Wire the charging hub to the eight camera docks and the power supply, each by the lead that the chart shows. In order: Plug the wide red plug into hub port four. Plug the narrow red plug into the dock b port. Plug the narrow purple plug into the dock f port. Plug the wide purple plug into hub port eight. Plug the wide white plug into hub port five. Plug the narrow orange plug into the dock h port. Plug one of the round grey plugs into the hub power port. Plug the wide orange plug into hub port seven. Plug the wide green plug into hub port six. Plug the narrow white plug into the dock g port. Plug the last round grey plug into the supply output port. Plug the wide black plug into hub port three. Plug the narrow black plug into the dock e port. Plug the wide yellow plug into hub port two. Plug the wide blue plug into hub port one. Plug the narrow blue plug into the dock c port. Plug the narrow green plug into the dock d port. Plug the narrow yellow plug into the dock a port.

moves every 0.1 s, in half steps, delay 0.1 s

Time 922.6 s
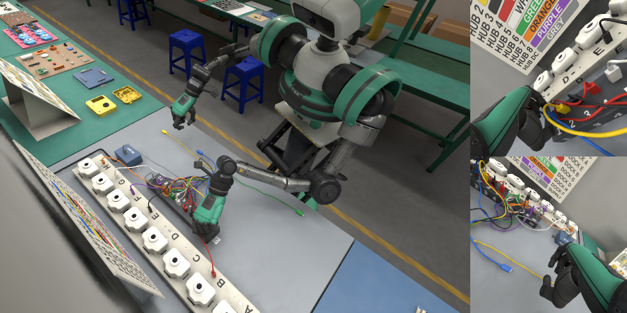C548 R456671446500600500428500431007t518531607i518563608m506543574r490540566l478539560e499641542 L485685343510597478560512579000t516464606i519444609m507456563r490458556l478458551e578664372

L502532498
L500530498
L500528498
hold
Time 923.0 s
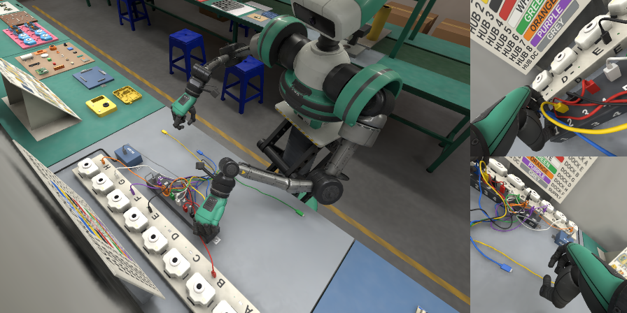C548 R456671446500600500428500431007t518531607i518563608m506543574r490540566l478539560e499641542 L485686343507598479560513579000t516464606i519444609m507456563r490458556l478458551e579664373

L501528496
hold
hold
R504510491500498500500t500497500i500502500 L500522498t505480489i505520485m500499501r500499500
R512520482 L500516498500500498500t503491496i502508493m500500505r500500502l501501503
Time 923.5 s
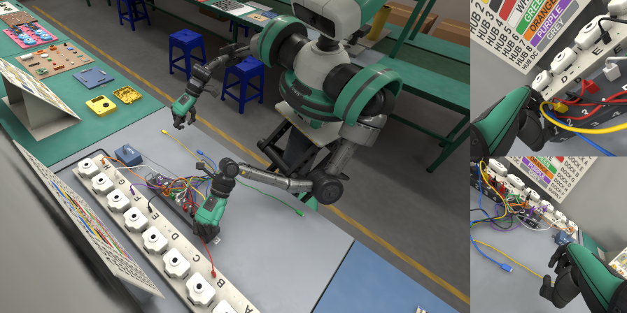C548 R456671446500600500428500431007t518531607i518564608m506543574r490540566l478539560e499641542 L485686343506597479560513579000t515464605i519444609m507456563r490458556l478458551e579665373

R527538469500496500500 L500508498t502504501i499494498m500502508r500502507l501503505
R539550461500494500500 L500502498t502509502i499489499m500501508r500502508l500502504
R546556459500492500500 L500496500500500500500t502510503i498488501m500501506
R543552462500494500500 L500490500t501507502i499493501m500500504l500500502
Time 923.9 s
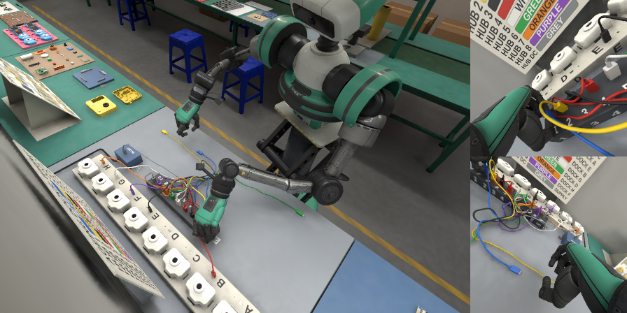C548 R461678441500600500430500429011t518528607i518565608m506543574r490540566l478539560e501645540 L485687343507597479560513579004t517467606i518439607m507457570r490460563l478461556e580665373

R534540473500496500500 L504480499t500502500i500498500m499499505r500500502
R523528480 L507466495m499498504l501500502
R512514490500498500500 L514446491i500501500m500499501l501500502
L519430488498504500500m500500499
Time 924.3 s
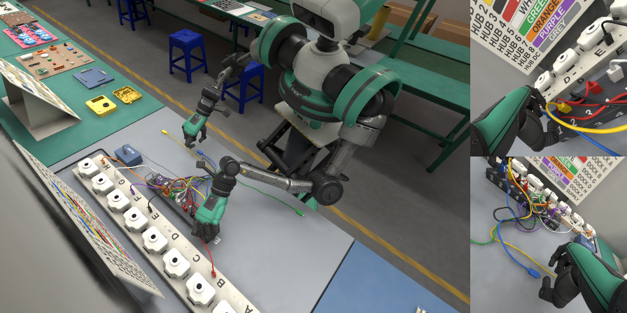C548 R468687435500600500432500427011t518528607i518565608m506543574r490540566l478539560e503651536 L486683342507597479560513579014t518473607i517432608m506457576r490460566l478461558e580664372

L520428492496512501500m500500498
L518440500493524503500
L512460511489538504500e543496472
L506476518484548507500e558498469
